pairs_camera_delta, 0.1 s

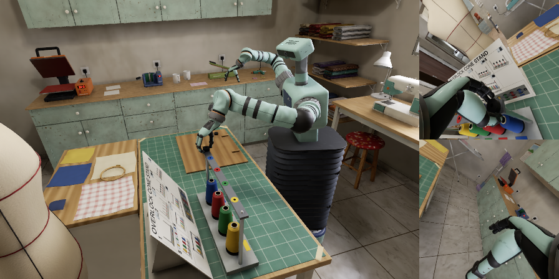R 160 -422 1721, 4 87 49, -89 -18 41, 81, tips 13 -10 103, 18 89 104, 3 90 105. L -14 33 958, 4 87 49, 73 -36 58, 33, tips 12 -17 105, 20 -62 105, 5 -62 105. Base. Camera 1607, -4 -88 -48

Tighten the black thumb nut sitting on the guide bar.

R: position x=+0 y=+0 z=+0 rotation rx=-0.1 ry=+0.0 rz=+0.0 | L: position x=+0 y=+0 z=-1 rotation rx=-1.6 ry=-23.0 rz=-12.9 grip=-8 thumb thumb_x=+1 thumb_y=-6 thumb_z=+0 index index_x=+0 index_y=+4 index_z=+0 middle middle_x=+0 middle_y=+4 middle_z=+0 | base forward=+0 left=+0 turn_left=+0.0
